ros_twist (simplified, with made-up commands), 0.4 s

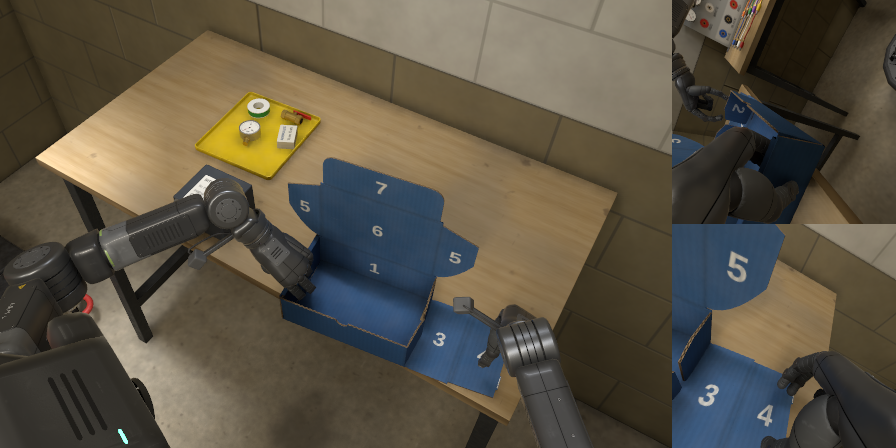R 595 -192 913, -5 20 -98, 100 1 -5, 54, tips 15 12 124, 23 81 125, 6 81 125, -10 40 66, -21 39 60. L 526 170 899, 35 -2 -94, 20 98 5, 2, tips 19 -44 122, 22 -64 124, 4 -58 124, -11 -43 56, -22 -42 51. Base. Camera 5 -254 1870, 54 35 -77, 54 -84 0

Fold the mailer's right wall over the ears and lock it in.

right_twist: {linear: {x: 0.115, y: 0.035, z: -0.058}, angular: {x: -0.39, y: 0.10, z: 0.32}}
right_gripper: {position: 0.054}
right_thumb: {thumb_x: 0.000, thumb_y: 0.000, thumb_z: 0.000}
right_index: {index_x: 0.000, index_y: 0.000, index_z: 0.000}
right_middle: {middle_x: 0.000, middle_y: 0.000, middle_z: 0.000}
right_ring: {ring_x: 0.000, ring_y: 0.000, ring_z: 0.000}
right_little: {little_x: 0.000, little_y: 0.000, little_z: 0.000}
left_twist: {linear: {x: 0.001, y: 0.001, z: -0.001}, angular: {x: 0.00, y: 0.00, z: 0.00}}
left_gripper: {position: 0.000}
left_thumb: {thumb_x: 0.000, thumb_y: 0.000, thumb_z: 0.000}
left_index: {index_x: 0.000, index_y: 0.000, index_z: 0.000}
left_middle: {middle_x: 0.000, middle_y: 0.000, middle_z: 0.000}
left_ring: {ring_x: 0.000, ring_y: 0.000, ring_z: 0.000}
left_little: {little_x: 0.000, little_y: 0.000, little_z: 0.000}
cmd_vel: {linear: {x: 0.000, y: 0.000}, angular: {z: 0.000}}
